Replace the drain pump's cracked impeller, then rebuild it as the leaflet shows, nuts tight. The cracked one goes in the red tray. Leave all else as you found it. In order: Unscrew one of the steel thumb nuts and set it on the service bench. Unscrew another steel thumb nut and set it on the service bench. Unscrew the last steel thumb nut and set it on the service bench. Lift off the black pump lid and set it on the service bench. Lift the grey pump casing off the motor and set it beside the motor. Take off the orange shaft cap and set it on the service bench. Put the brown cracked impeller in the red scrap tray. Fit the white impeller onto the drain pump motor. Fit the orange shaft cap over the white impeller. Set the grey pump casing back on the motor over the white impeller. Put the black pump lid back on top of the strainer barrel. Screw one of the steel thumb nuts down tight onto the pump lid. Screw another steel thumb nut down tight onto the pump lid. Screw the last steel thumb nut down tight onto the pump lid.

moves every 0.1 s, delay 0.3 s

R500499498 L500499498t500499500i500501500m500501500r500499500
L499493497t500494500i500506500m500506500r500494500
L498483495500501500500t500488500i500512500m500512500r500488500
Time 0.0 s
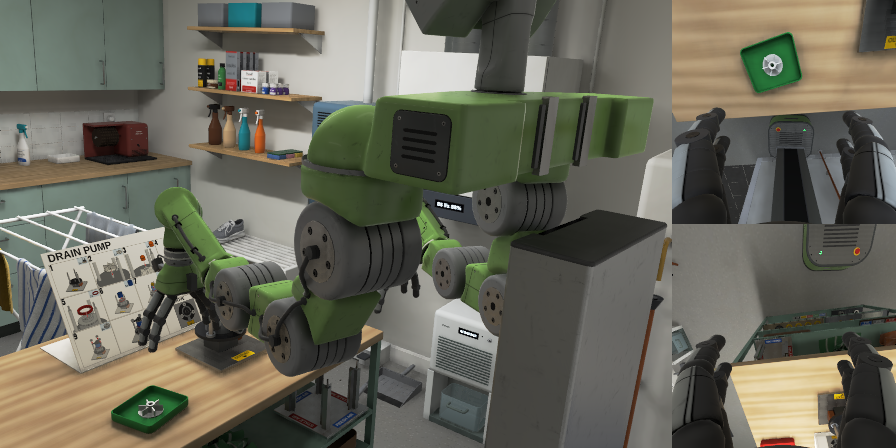C516 R538645587500600500430500428126t518426647i518574647m482574647r482426647e562602516 L425645530500600500570500572126t518574647i518426647m482426647r482574647e467598467

L493477490500502500500t500489500i500512500m500512500r500488500
L487477484500502500500t500491500i500511500m500511500r500489500
L479480478500502500500t500494500i500511500m500511500r500489500
L474484472500503500500t500495500i500511500m500511500r500489500e488482488
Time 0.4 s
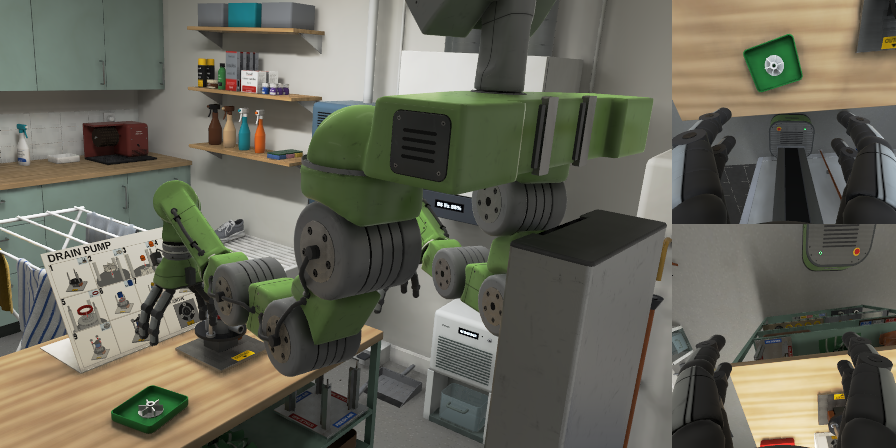C516 R538645587500600500430500428126t518426647i518574647m482574647r482426647e562602516 L424639529500600500571500571110t518563647i518437647m482437647r482563647e467595467

L471489469t500495500i500511500m500511500r500489500e488480485
L471493469500502500500t500493500i500511500m500511500r500489500e487485486
L475497473500502500500t500492500i500511500m500511500r500489500
L482498479500502500500t500491500i500512500m500512500r500488500
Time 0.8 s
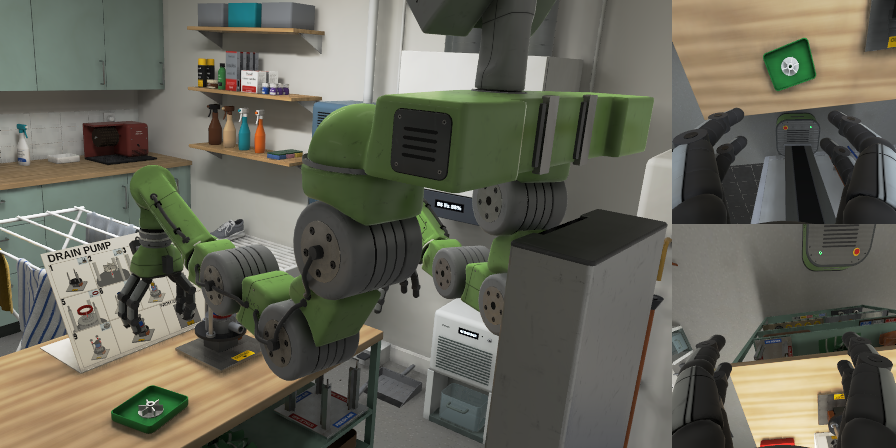C516 R538645587500600500430500428126t518426647i518574647m482574647r482426647e562602516 L413632518500600500573500568089t518555647i518450647m482450647r482550647e462588461

L490499487t500491500i500512500m500512500r500488500
L496499494t500491500i500512500m500512500r500488500
Lt500492500i500512500m500512500r500488500
Lt500489500i500513500m500513500r500487500
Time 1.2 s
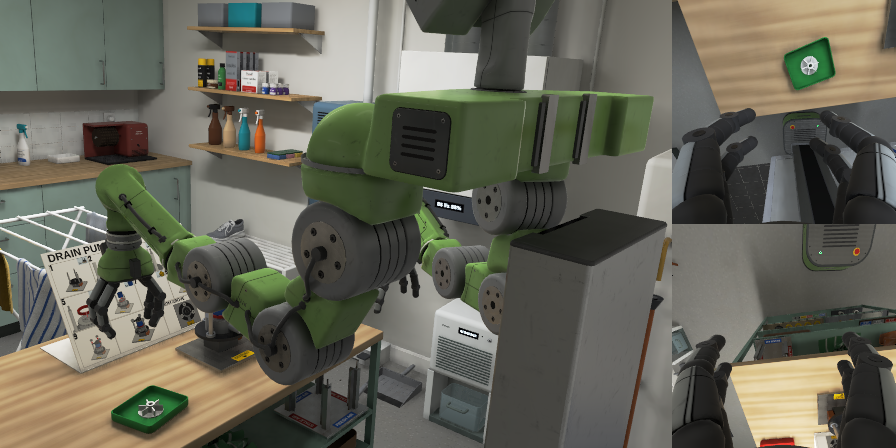C516 R538645587500600500430500428126t518426647i518574647m482574647r482426647e562602516 L404632510500600500575500566062t518543647i518466647m482466647r482534647e459586457

R501499499 Lt500488500i500513500m500513500r500487500
L501499499t500488500i500506500m500506500r500494500
Lt500487500i500506500m500506500r500494500
L502498498t500487500
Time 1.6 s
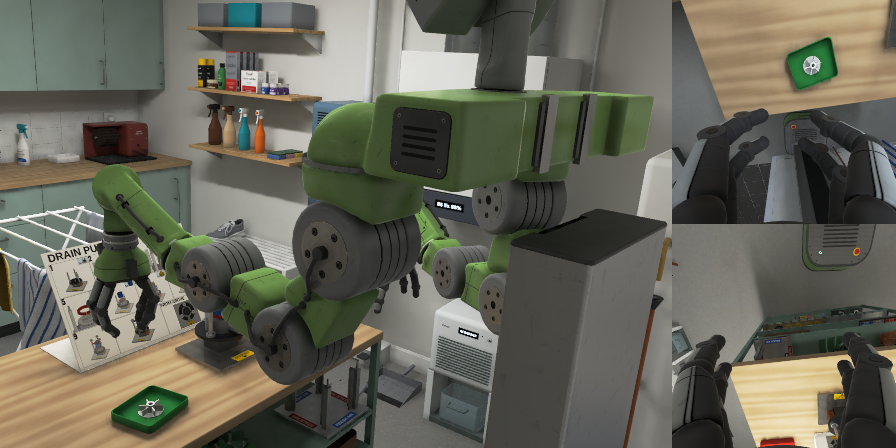C516 R538645587500600500430500428126t518426647i518574647m482574647r482426647e562602516 L404631510500600500575500566037t518532647i518478647m482478647r482522647e458586457

Lt500497499i500507498m500507498r500493498
L501499498t500495498i500512496m500512496r500488496
Lt500498499i500502499m500502499r500498499
Lt500493498i500505498m500505498r500495498
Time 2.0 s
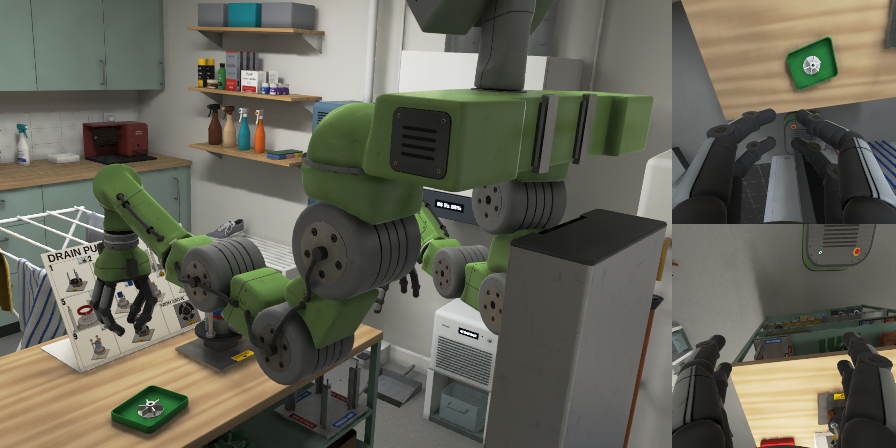C516 R538645587500600500430500428126t518426647i518574647m482574647r482426647e562602516 L404631510500600500575500566017t518518647i518485647m482485647r482515647e459586457

Lt500490498i500508497m500508497r500492497
Lt500502501i500496502m500496502r500504502 B502496500
Lt500503502i500492503m500493503r500507503 B506490500
Li500491503 B510483500
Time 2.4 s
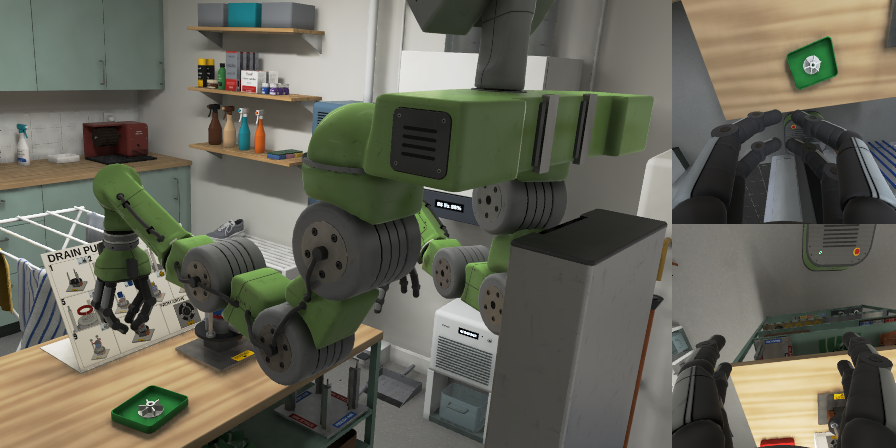C516 R538645587500600500430500428126t518426647i518574647m482574647r482426647e562602516 L404631509500600500575500566003t518512645i518493644m482492644r482508644e459586457

Lm500496501r500504501 B513476500
B517470500
B520464501
B523458501
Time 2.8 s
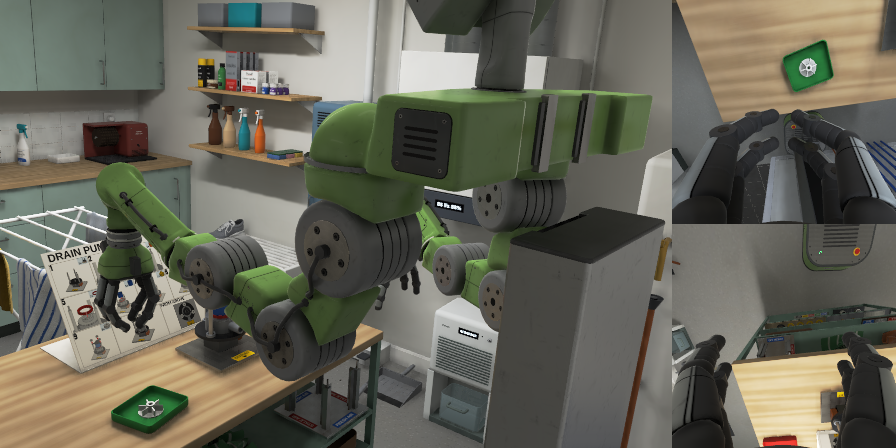C516 R540644595500600500430500428126t518426647i518574647m482574647r482426647e564602524 L406631518500600501575499566013t518515647i518485646m482486647r482514647e460586464

B526453500
B529449500
B530446501
B532443501
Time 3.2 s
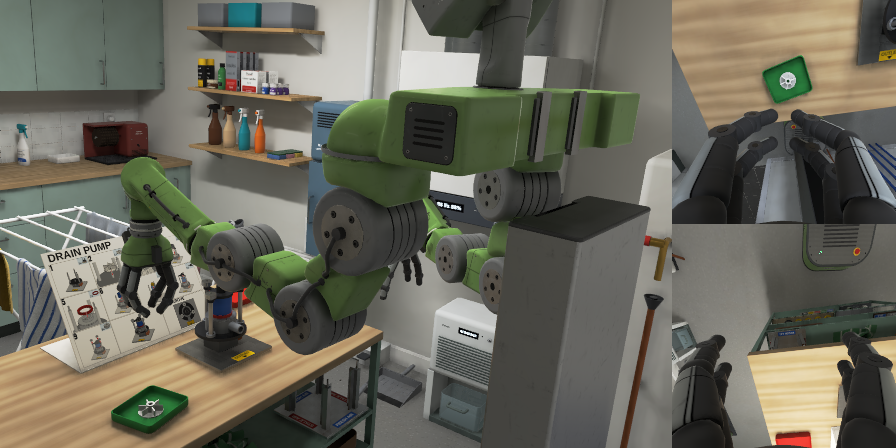C516 R545644616500600500430500428126t518426647i518574647m482574647r482426647e569602543 L412631539500600500575500566014t518515647i518485647m482485647r482515647e466586484

B534440500
B535438500
B535438501
B535438501
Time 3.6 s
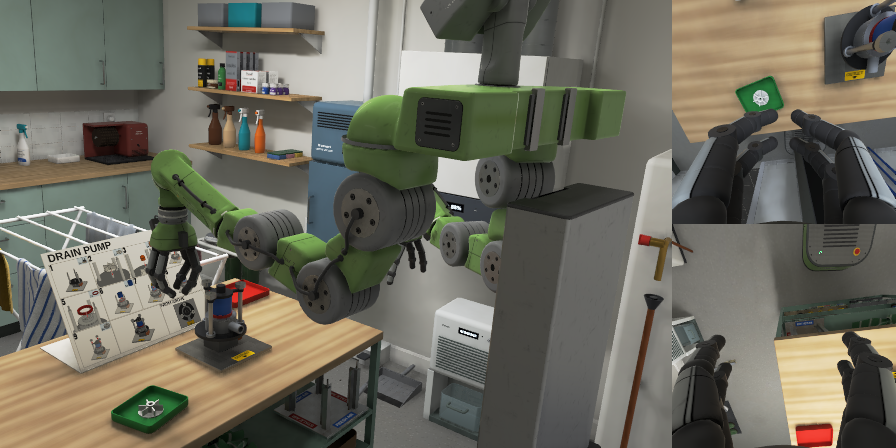C516 R552645645500600500430500428126t518426647i518574647m482574647r482426647e576602570 L419631567500600500575500566014t518515647i518485647m482485647r482515647e473586511

B534438500
B533439500
B532442501
B531445501
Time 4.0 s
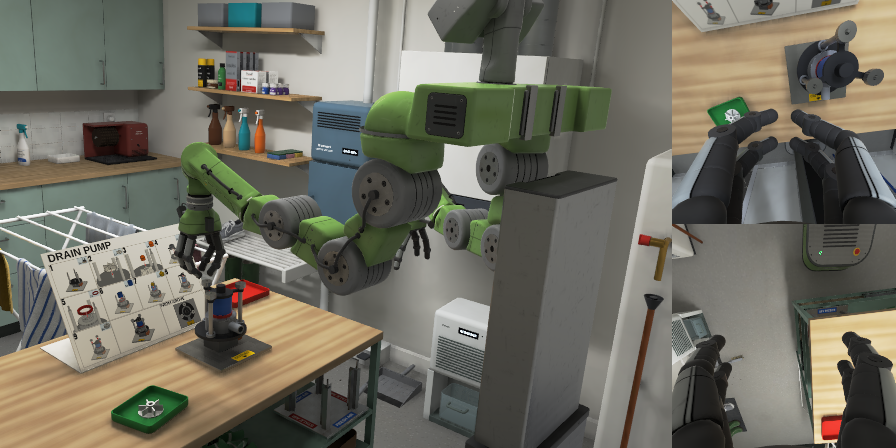C516 R559645671500600500430500428126t518426647i518574647m482574647r482426647e584602600 L426631593500600500575500567014t518515647i518485647m482485647r482515647e481586540

B529448500
B527452500
B525457500
B521463501
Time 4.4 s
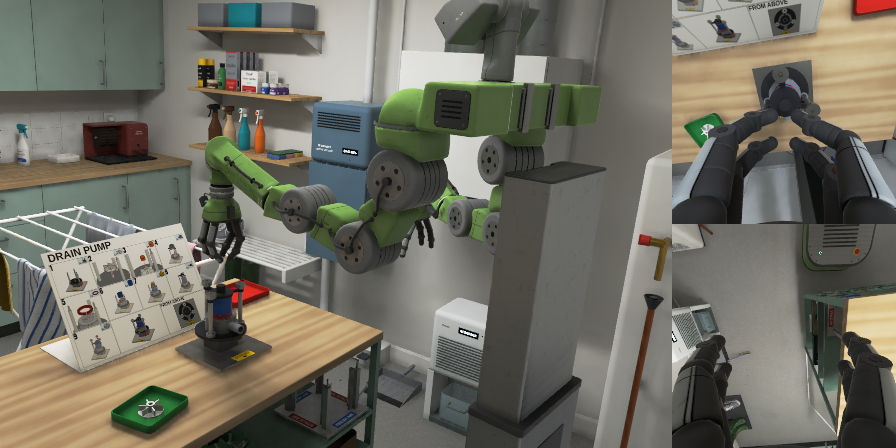C516 R567645698500600500431500428126t518426647i518574647m482574647r482426647e591602627 L433631620500600500575500567014t518515647i518485647m482485647r482515647e488586567

B518468501
B514474500
B511481500
B507488500
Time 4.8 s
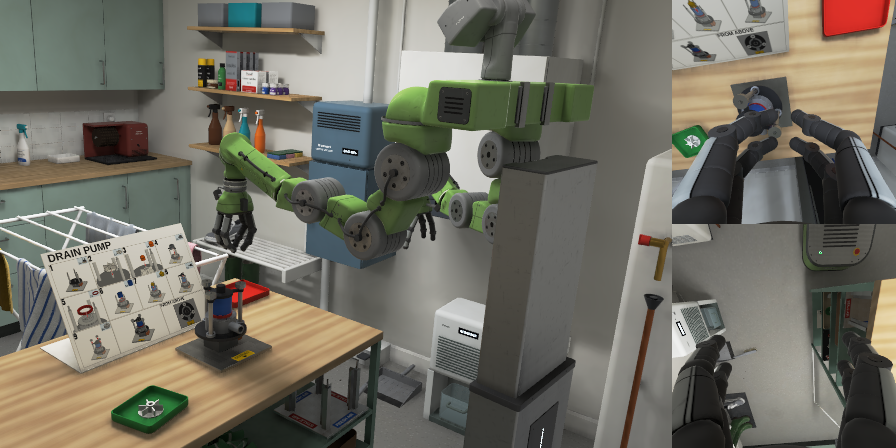C516 R571645717500600499431500428126t518426647i518574647m482574647r482426647e595602645 L438631638500600500574500567014t518515647i518485647m482485647r482515647e493586585

B503494500
hold
hold
hold
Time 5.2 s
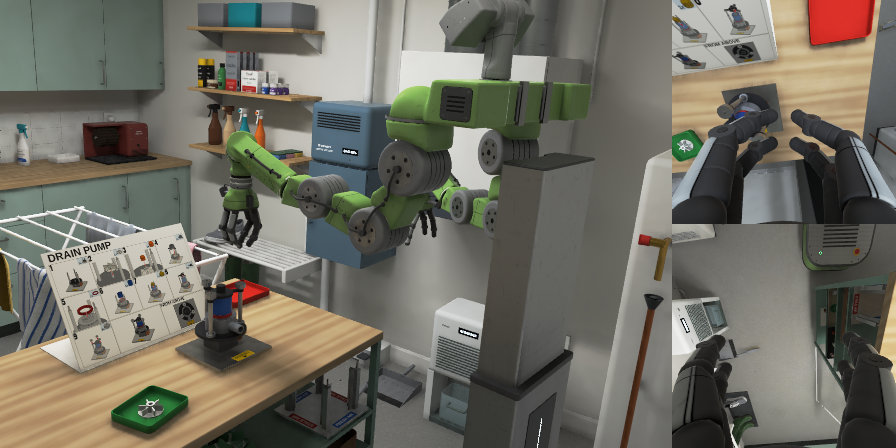C516 R573645723500600500431500428126t518426647i518574647m482574647r482426647e597602652 L440631645500600500574500567014t518515647i518485647m482485647r482515647e495586592

hold
hold
L492498491500498500500
L482498480500495500500
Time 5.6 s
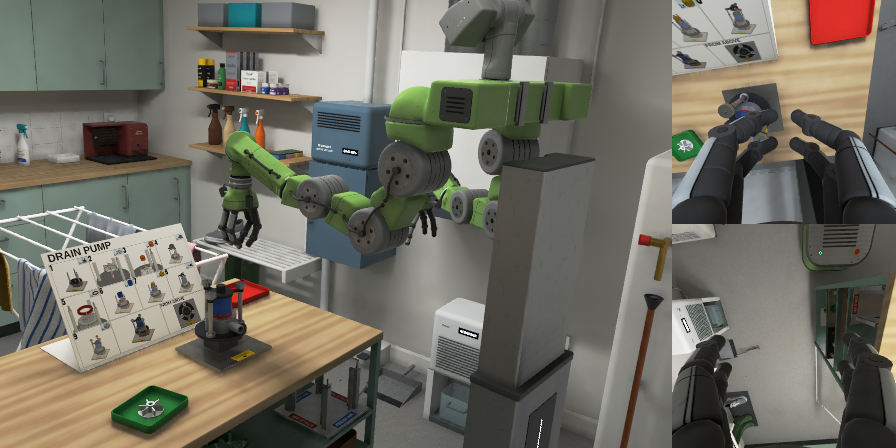C516 R573645722500600500431500428126t518426647i518574647m482574647r482426647e597602652 L440631644500600500574500567014t518515647i518485647m482485647r482515647e495586592

L472500470500493500500
L467503464500492500500
L466507463500491500500
L470512467500492500500
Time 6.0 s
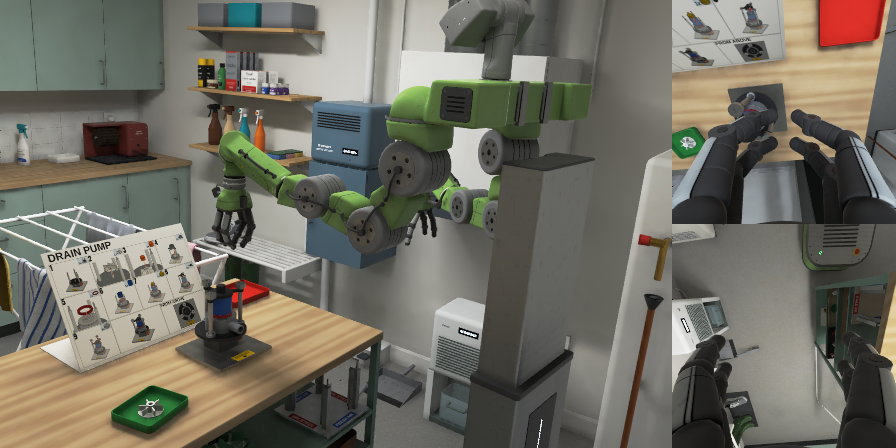C516 R573645723500600500431500428126t518426647i518574647m482574647r482426647e597602652 L433631637500600500570500571014t518515647i518485647m482485647r482515647e491585589

L479515477500493501500
L489516487500495501500
L497510495
L500502498
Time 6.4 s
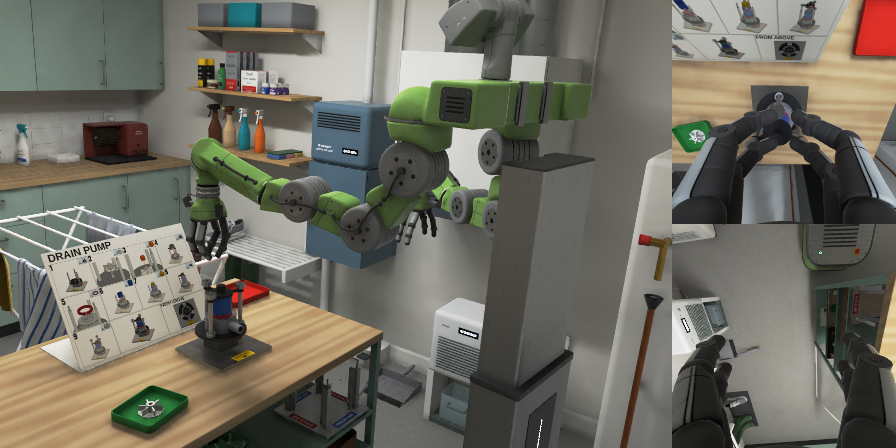C516 R572645722500600500431500428126t518426647i518574647m482574647r482426647e597602652 L419637624501600500560500580014t518515647i518485647m482485647r482515647e484587584

hold
hold
hold
hold
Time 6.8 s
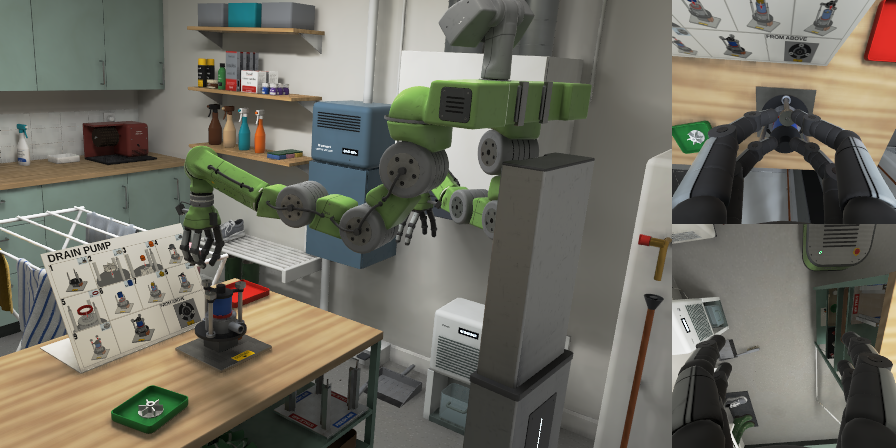C516 R573645723500600500431500428126t518426647i518574647m482574647r482426647e597602652 L418639623500600500560500580014t518515647i518485647m482485647r482515647e483588583

hold
hold
L502501499
L502502499
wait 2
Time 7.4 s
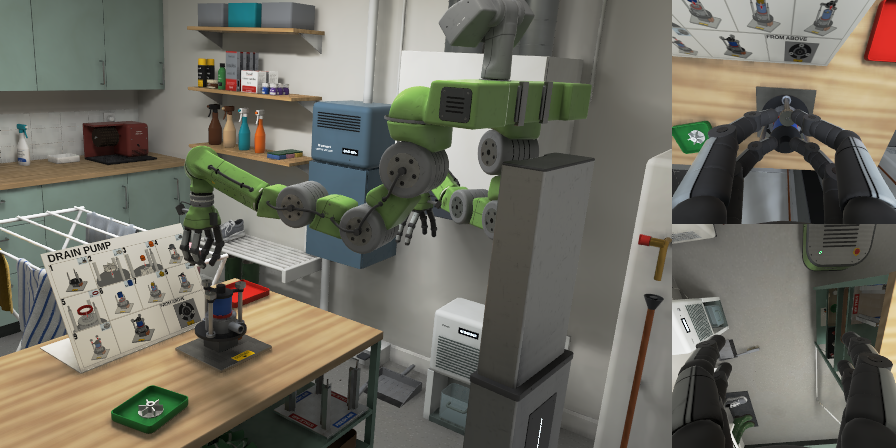C516 R572645723500600500431500428126t518426647i518574647m482574647r482426647e597602652 L418639623500600500560500580014t518515647i518485647m482485647r482515647e484589583

L501501499
L504510499
L507520499
L507525499
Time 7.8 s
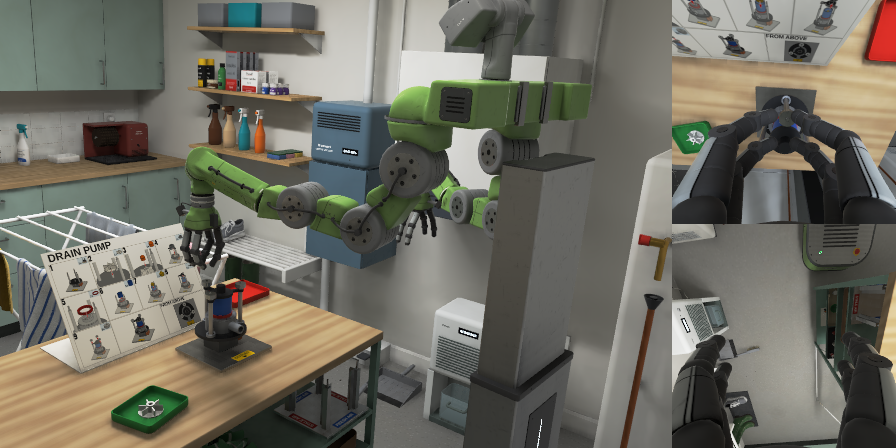C516 R573645723500600500431500428126t518426647i518574647m482574647r482426647e597602652 L418640623500600500560500580014t518515647i518485647m482485647r482515647e484589583

L505523499
L503518499
L502513499
L501506499
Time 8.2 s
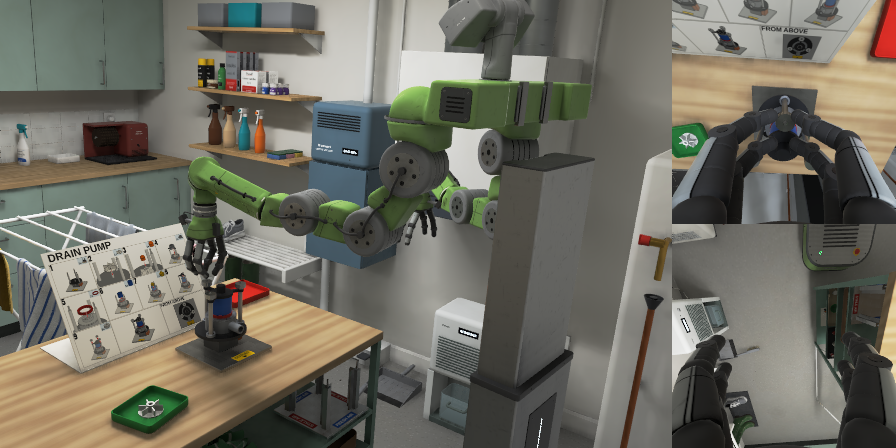C516 R573645723500600500431500428126t518426647i518574647m482574647r482426647e597602652 L420648623500600500560500580014t518515647i518485647m482485647r482515647e486595582

hold
hold
L501499499
hold
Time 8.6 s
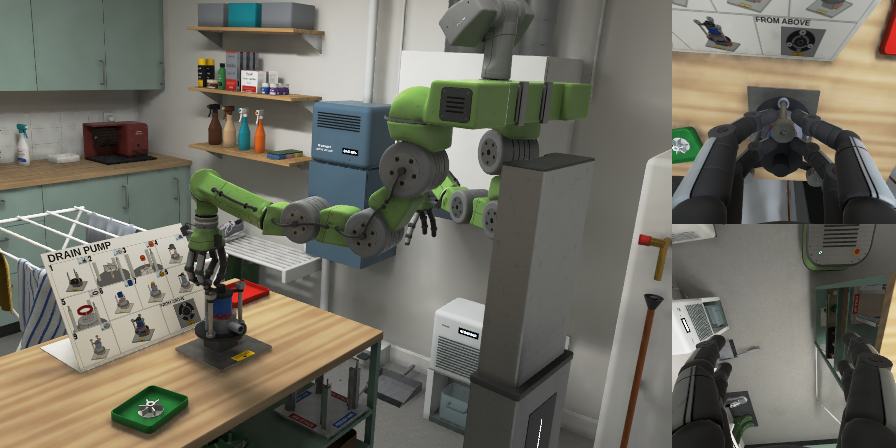C516 R573645723500600500431500428126t518426647i518574647m482574647r482426647e597602652 L421653623500600500560500580014t518515647i518485647m482485647r482515647e486597582

hold
Lt500495500i500505500m500505500r500495500
hold
Lt500495500i500505500m500505500r500495500
Lt500495500i500505500m500506500r500494500
Lt500495500i500505500m500506500r500495500
Lt500495500i500505500m500506500r500495500
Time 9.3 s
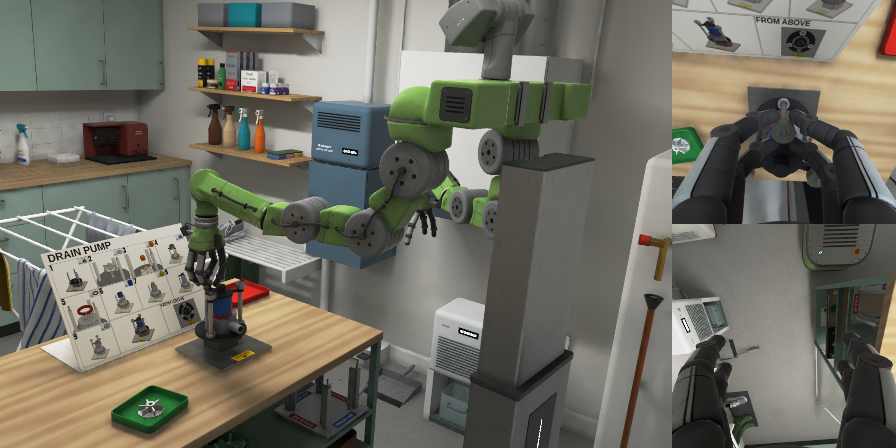C516 R573645723500600500431500428126t518426647i518574647m482574647r482426647e597602652 L421653623500600500560500580006t518510647i518489647m482489647r482511647e486597582

L501499499500488500500t500496498i500506497m500507497r500494497
L501499499500466500500t500490495i500514493m500515493r500485493
L501499499500450500500t500487493i500519490m500521489r500481490
L502499499500444500500t500485493i500519491m500525487r500481490
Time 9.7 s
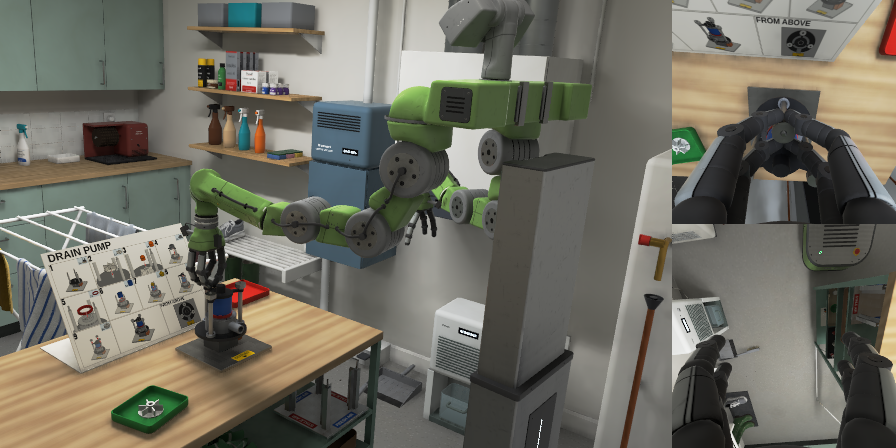C516 R573645723500600500431500428126t518426647i518574647m482574647r482426647e597602652 L421653623500600500558500581000t519506647i518492647m482492648r482507648e486598582

L503500500500442500500i500519490m500528486r500480489
L506501500501441498500m500533484r500472486
L509502501501453498500
L513503503501475497500m500539482
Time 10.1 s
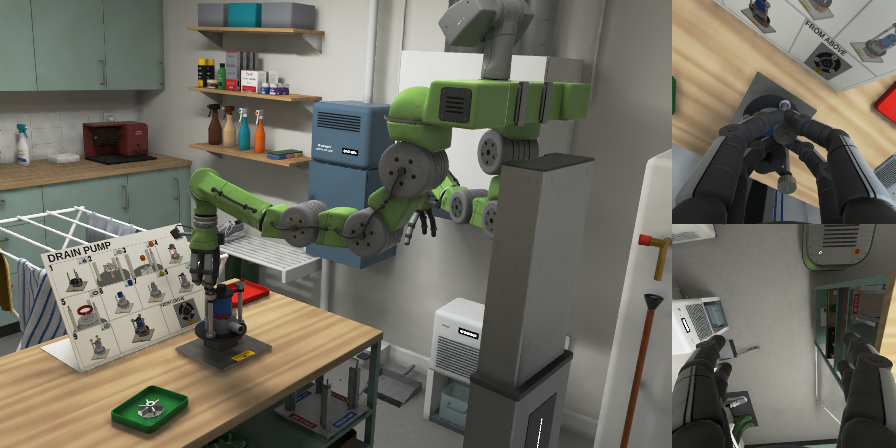C516 R572645723500600500431500428126t518426647i518574647m482574647r482426647e597602652 L419652623498600499492500600000t519505646i518495646m482482651r482514649e486601583

hold
hold
Lm500533484
L510502503502495498500t500490495i500514493m500528488r500469488
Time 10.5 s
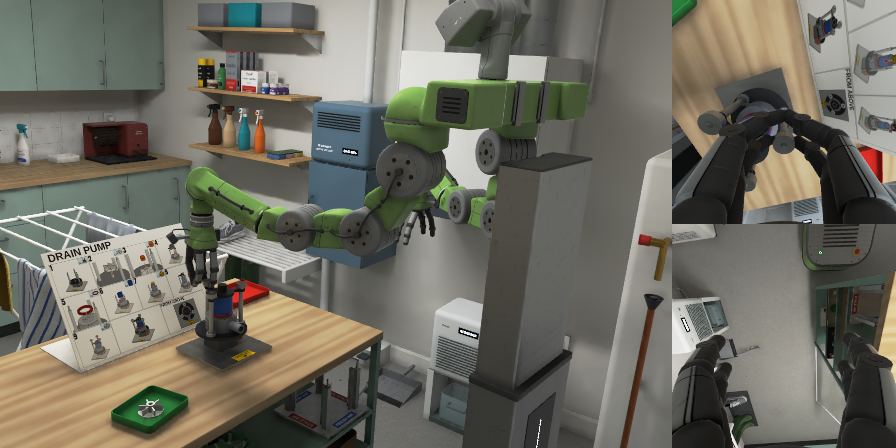C516 R572644722500600500431500428126t518426647i518574647m482574647r482426647e597602652 L418652621499600499444500583000t519505646i518494646m482483651r482519651e485602583

L509502502502480498500t500498499i500504499m500517494r500480494
L509502502501466498500
L509501504501459498500t500498498i500503498
L509501507501462499500i500504498r500483494
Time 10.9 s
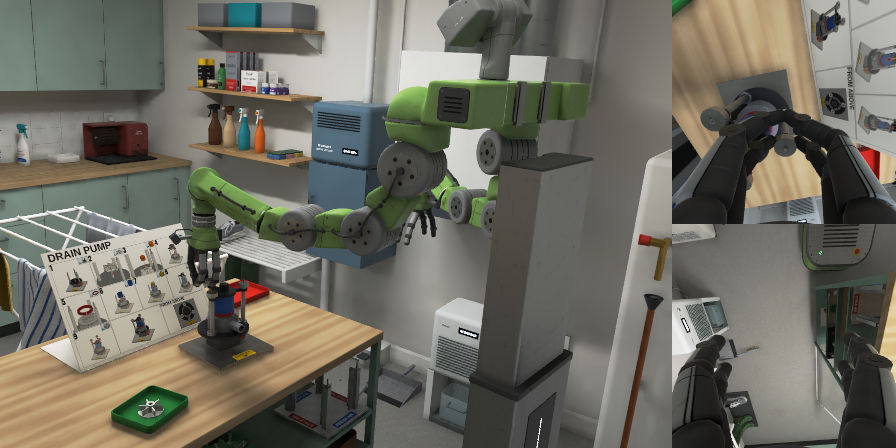C516 R572645722500600500431500428126t518426647i518574647m482574647r482426647e597602652 L419652622498600499434500575000t519505646i518494646m482484650r482519651e485603582

L507501509501477499500
hold
L504500507501498499500
hold
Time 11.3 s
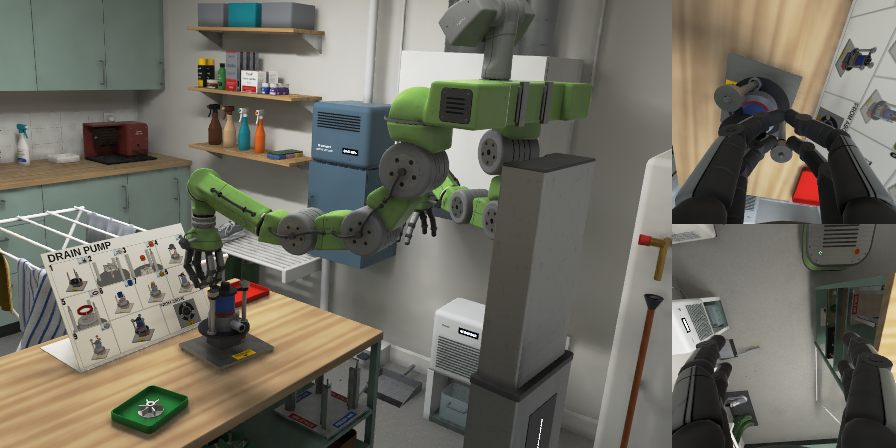C516 R572644722500600500431500428126t518426647i518574647m482574647r482426647e597602652 L420653621499600499407500537000t519506646i518494646m482487649r482511649e485604583

hold
L504500506501489500500i500503498
L504500506501473500500t500498499
L504500507501463500500
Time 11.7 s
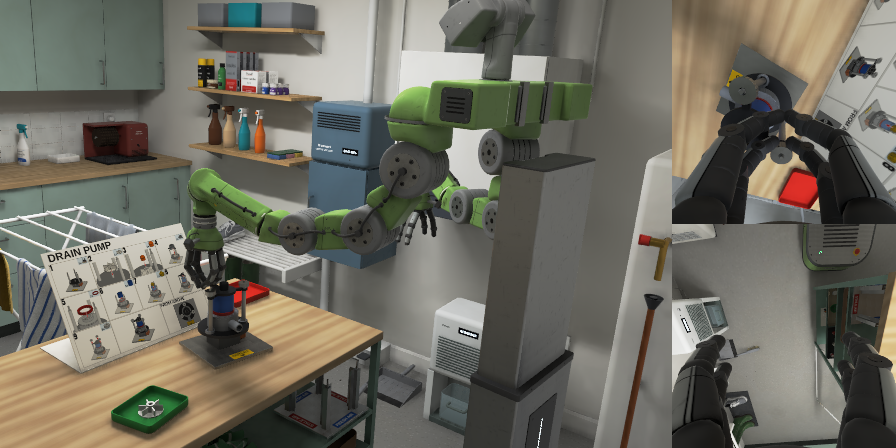C516 R572644722500600500431500428126t518426647i518574647m482574647r482426647e597602652 L420653621500600499406500534000t519506646i518494646m482487649r482510648e485604583

L503499507501459500500i500503499
L501499506501469500500
L500499505500485500500
hold
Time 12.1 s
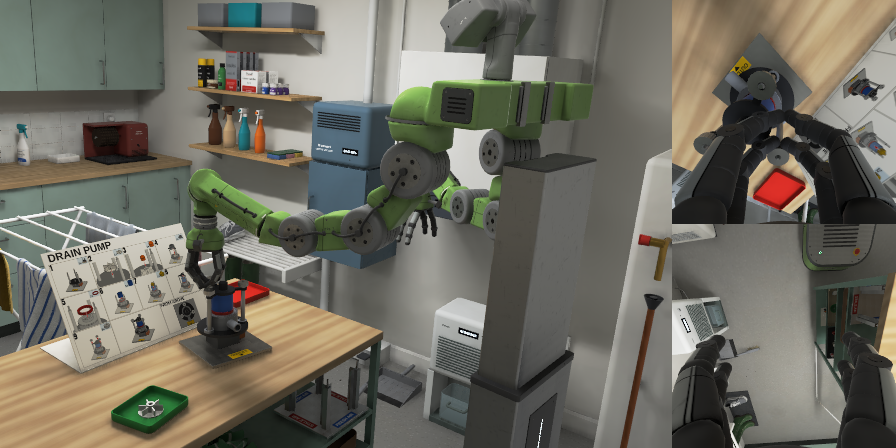C516 R573644722500600500431500428126t518426647i518574647m482574647r482426647e597602652 L421653621500600500401500487000t519507646i518494646m482489649r482502646e485606583

hold
L501500505501496501500
L501500505501482501500
L501500505500467501500
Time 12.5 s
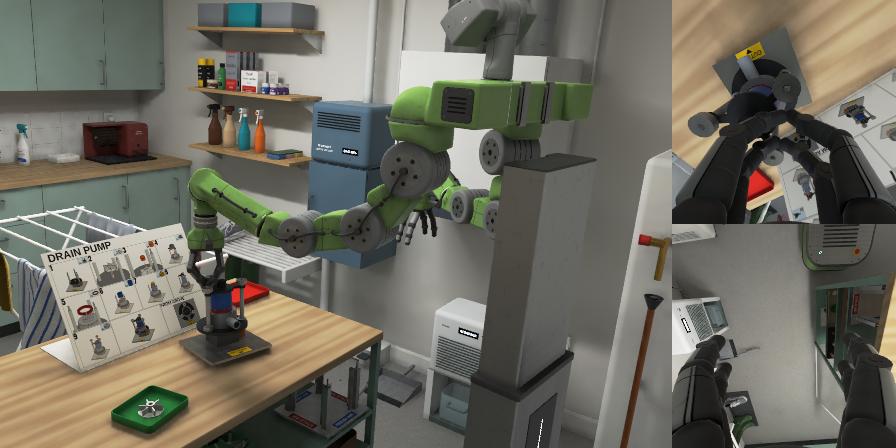C516 R573644722500600500431500428126t518426647i518574647m482574647r482426647e597602652 L421652621501600499403501475000t519508646i518496645m482489649r482502645e485606583

L502501506500459500500t500497498i500499500
L503501506500461500500m500506497r500495498
L503502503500475500500
Li500501499m500503498
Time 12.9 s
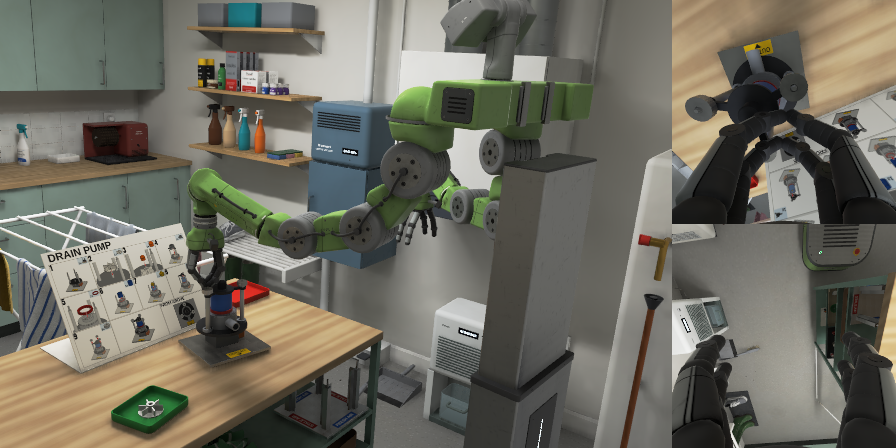C516 R572644722500600500431500428126t518426647i518574647m482574647r482426647e597602652 L420652622500600500416500446000t519508646i518495645m482495647r482506647e484607583

Lr500493497
Lr500493497
L503501499500497500500r500494497
L503501499500479500500t500497499
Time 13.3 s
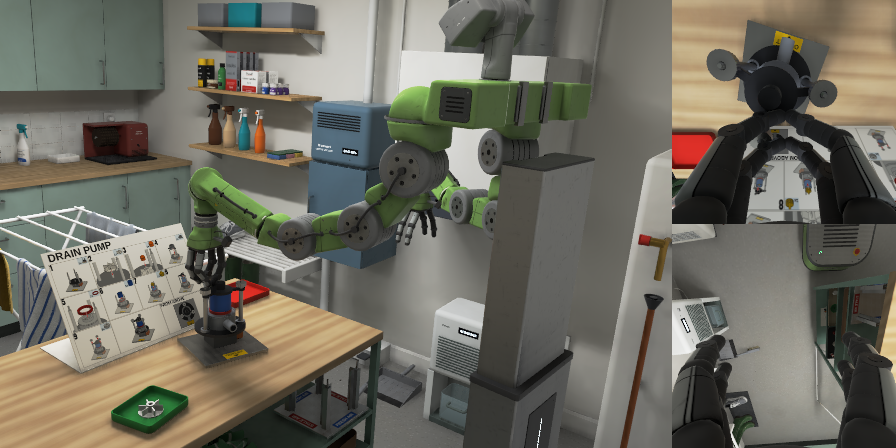C516 R573645723500600500431500428126t518426647i518574647m482574647r482426647e597602652 L420652623500600500436500423000t519508646i518494645m482496646r482508647e484608583

L503501499499459499500m500503498
L502501500500449499500
L501500500500448500500m500503498
L500499499500448500500
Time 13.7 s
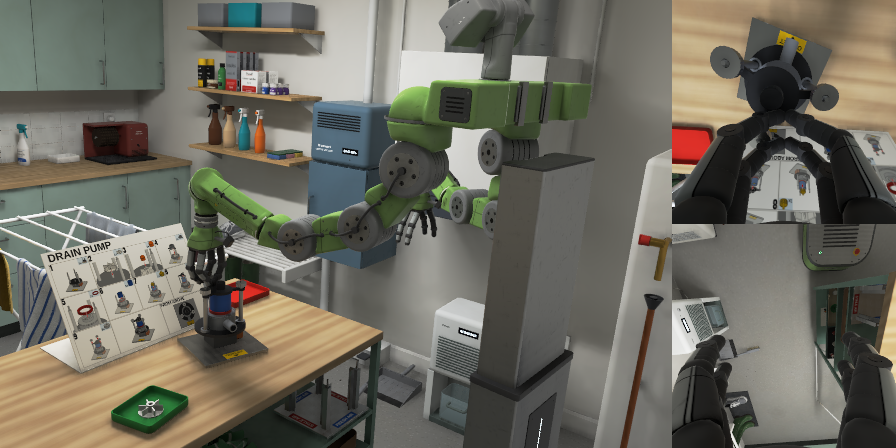C516 R573645723500600500431500428126t518426647i518574647m482574647r482426647e597602652 L421652623500600500454500411000t519507645i518494645m482495646r482507647e485609583

L500498498500447500500
L501500499500447500500t500495498i500503499m500506497r500493496
L502502501500447500500t500490495i500509495m500513493r500486492
L502502502500447500500t500496498i500499500m500505498r500494497
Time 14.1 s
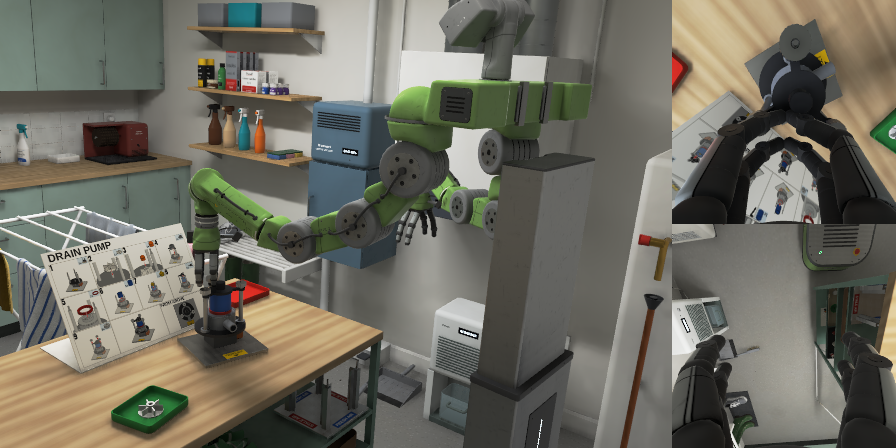C516 R573645723500600500431500428126t518426647i518574647m482574647r482426647e597602652 L421652623500600500530500405000t518508646i518497644m482494646r482507647e484610583

L501502502500447500500t500497498i500495502m500502499r500497499
L500502502500447500500t500496498
L499502503500450500500
L499502504500469500500i500492504
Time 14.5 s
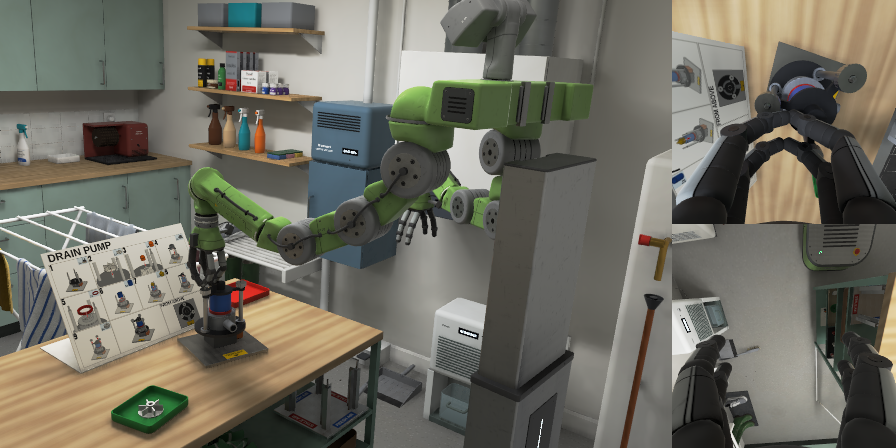C516 R573644722500600500431500428126t518426647i518574647m482574647r482426647e597602652 L421652622500600500589500454000t518511647i518501642m482494645r482506646e484611583

L501502503500489500500t500492498i500499501m500506498r500493497
L502500503500498500500t502487495i500510495m500514494r500485493
Lt502484494i500516492m500519491r500480490
hold
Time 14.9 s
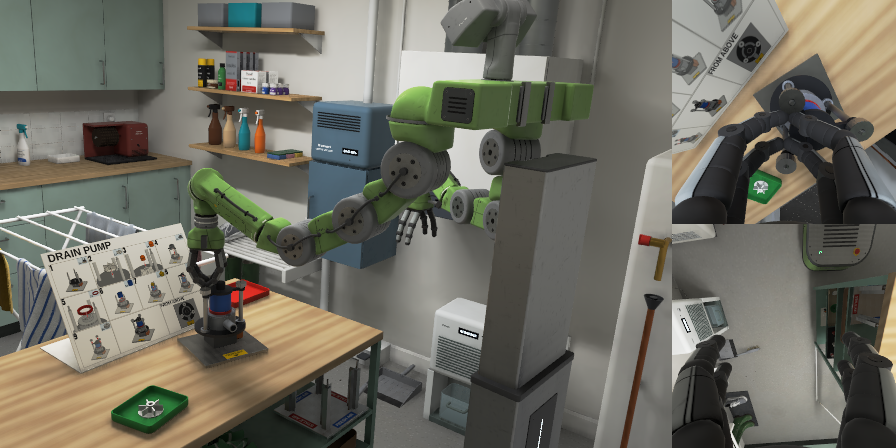C516 R572645722500600500431500428126t518426647i518574647m482574647r482426647e597602652 L421652622500600500600500509000t517511646i518495644m482494645r482507646e484612583

L500499503500500500500t501491496i500509496m500512494r500488494
L500499503500503500500t501503500i500495501m500499499r500500498
L502499503500521500500t501510501i500487503m500491501r500509501
L503499503500541500500t501510501i500487503m500490501r500509501
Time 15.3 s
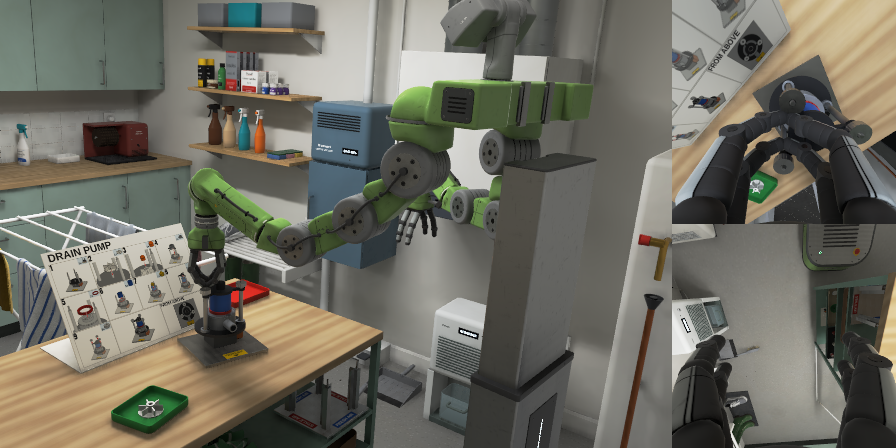C516 R573644722500600500431500428126t518426647i518574647m482574647r482426647e597602652 L421652622500600500600500510000t517505645i518498643m482495645r482506646e484611584

L503498502500551500500t502511502
L503498501500553500500t502506501
L504500501500554499500t501500500m500499500
L505500501501554499500i500506499
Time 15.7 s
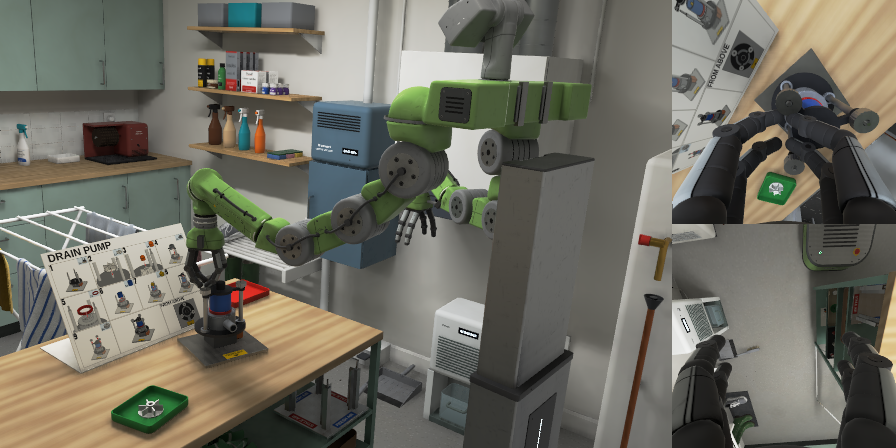C516 R572645723500600500431500428126t518426647i518574647m482574647r482426647e597602652 L420652623500600500596500471012t517514646i518486646m482487646r482513646e484611584

L507501502500555499500t500498500i500513497
L509502502500555499500i500519496
L511501502500556499500i500523495
L509499501500556500500i500514496
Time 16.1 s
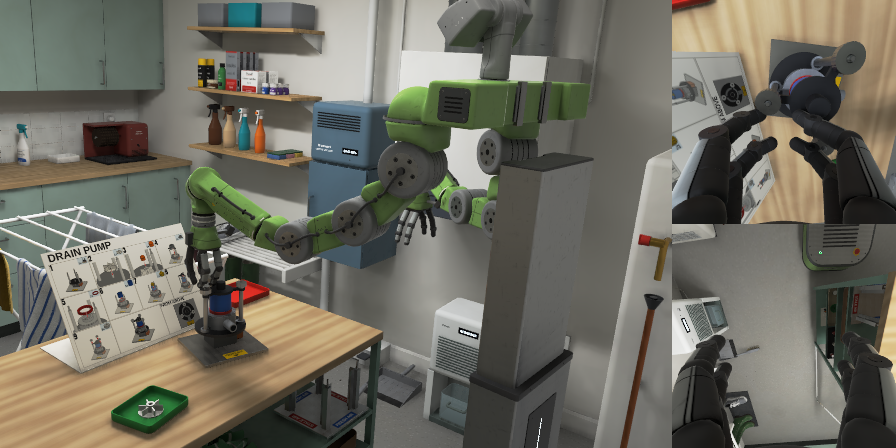C516 R571645722500600500431500428126t518426647i518574647m482574647r482426647e597602652 L418652622499600500540500408030t518516646i518469650m482485646r482515647e484609583

L504498500499554500500i500503499
L500500499499553500500i500496501
L498501499500553500500i500493502
L499501498500552499500i500494502
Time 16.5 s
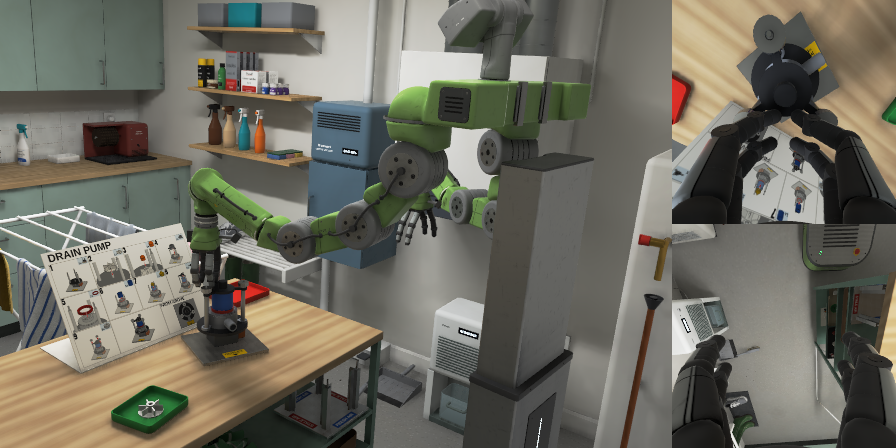C516 R573645723500600500431500428126t518426647i518574647m482574647r482426647e597602652 L421652623500600500471500404007t518515646i518492644m482485646r482515647e485609583

L502502497500552499500i500495502m500498501
L504501498500552500500i500495502m500497502
L505500499500552501500i500495501m500495502
L503499500500553501500
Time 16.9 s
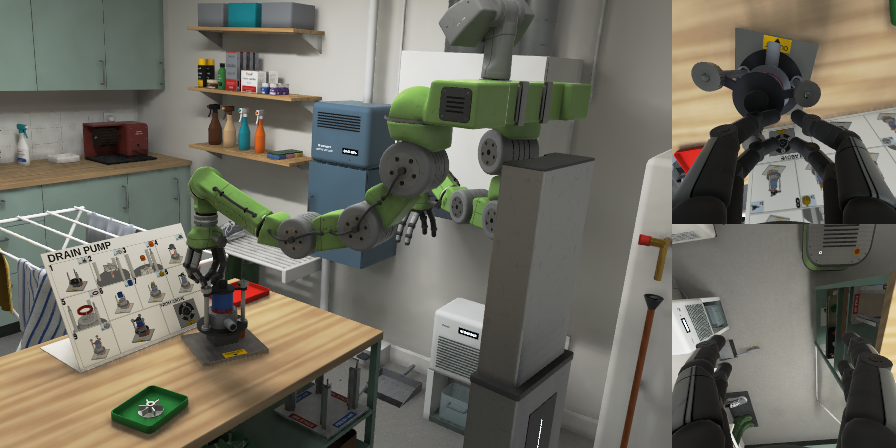C516 R572645723500600500431500428126t518426647i518574647m482574647r482426647e597602652 L420652623500600500412500453011t518515646i518487646m482488645r482515647e484606583

L501499500500552500500i500501500m500499500
L500500499500552500500
L500501498500552500500m500499500
L501501497500552500500
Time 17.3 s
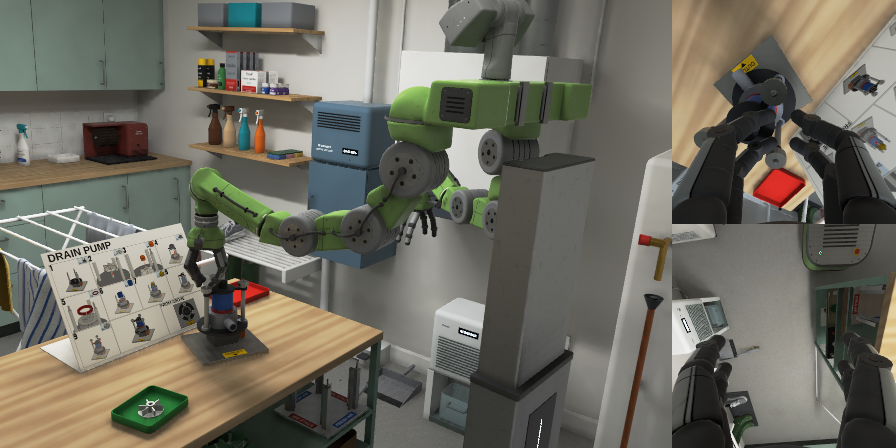C516 R573645723500600500431500428126t518426647i518574647m482574647r482426647e597602652 L421652623500600500407500538016t518515646i518483647m482486646r482515647e485604583

L502501497500552500500m500494502
L504501499500553500500
L505501500500553500500m500499500
L504501501500553500500
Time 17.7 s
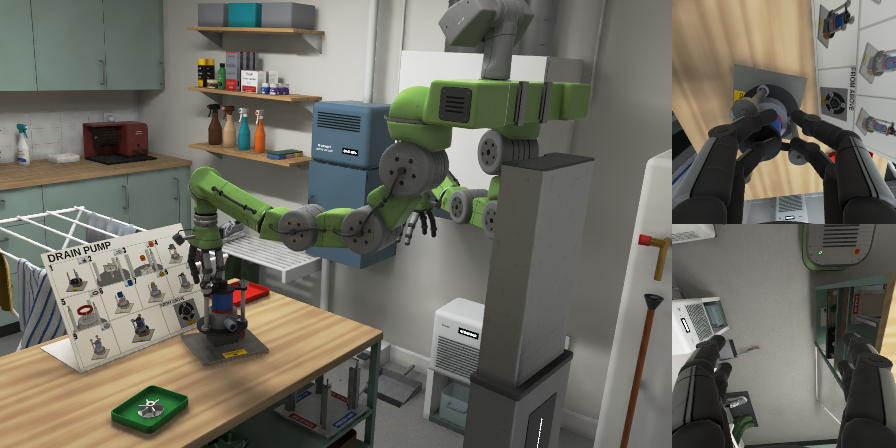C516 R572645723500600500431500428126t518426647i518574647m482574647r482426647e597602652 L420652623500600500452500587014t518515646i518485647m482486646r482515647e485601582

L502500501500552500500
L500499499500552500500
L499500498500552500500m500499501
L500500498501548500500
